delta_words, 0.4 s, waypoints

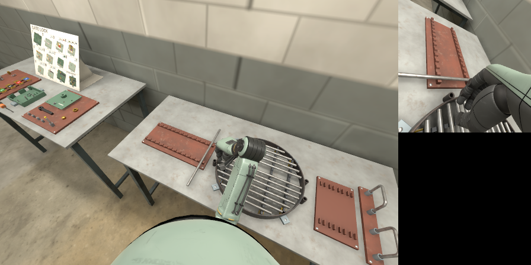R 116 676 425, 7 100 0, -40 3 92, 15, tips 19 39 148, 31 73 150, 8 73 149, -13 48 80. Head -3 49. Camera 774, 0 75 66, 100 0 0

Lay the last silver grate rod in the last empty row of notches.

R left 52 down 4 away 53 tipnear 5 ccw 24 tipright 1 close 1t500500500i500500500m500500500r500500500
